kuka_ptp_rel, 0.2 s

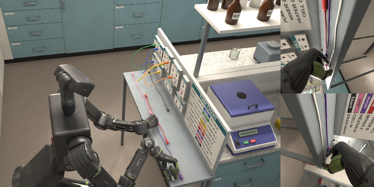R joints 27 13 -35 106 -36 -104 0, 500 -256 13, -1 -80 -60, 100 -2 2, 11, tips 15 28 125, 16 65 125, 6 44 74, -10 40 66, -22 39 60. L joints 31 1 -44 97 -42 -109 4, 500 155 12, 0 80 -60, -100 -1 -1, 11, tips 15 -28 124, 15 -65 125, 6 -43 74, -10 -40 66, -21 -39 59. Torso joints 369. Base. Camera -18 -1043 1373, 26 71 -66, 95 -29 7

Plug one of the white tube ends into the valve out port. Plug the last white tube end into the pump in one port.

R: PTP_REL {A1 -0.08, A2 0.12, A3 0.07, A4 0.00, A5 0.08, A6 0.12, A7 0.05}
R: GRIP(3.6)
R: SET_thumb({thumb_x 0.2, thumb_y 6.6, thumb_z 0.0})
R: SET_index({index_x 0.5, index_y -4.8, index_z 0.1})
L: GRIP(3.9)
L: SET_thumb({thumb_x 0.0, thumb_y -5.3, thumb_z 0.1})
L: SET_index({index_x 0.6, index_y 4.9, index_z 0.2})
